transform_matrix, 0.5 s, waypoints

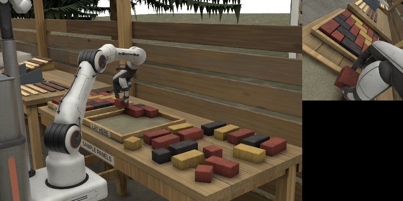R 605 454 114, 0 0 -100, -2 100 0, 32, tips 21 30 177, 21 103 178, 9 64 88, -15 61 80, -31 59 72. Base. Camera -466 -1337 630, 56 79 -25, 81 -59 -3
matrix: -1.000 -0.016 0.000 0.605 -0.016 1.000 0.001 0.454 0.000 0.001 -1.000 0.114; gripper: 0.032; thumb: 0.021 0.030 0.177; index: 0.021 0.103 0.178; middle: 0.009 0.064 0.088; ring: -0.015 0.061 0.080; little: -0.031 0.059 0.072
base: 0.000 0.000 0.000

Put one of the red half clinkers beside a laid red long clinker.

matrix: -1.000 -0.023 -0.002 0.606 -0.023 1.000 -0.004 0.452 0.002 -0.004 -1.000 0.087; gripper: 0.016; thumb: 0.024 0.068 0.166; index: 0.026 0.065 0.166; middle: 0.009 0.063 0.089; little: -0.030 0.058 0.074
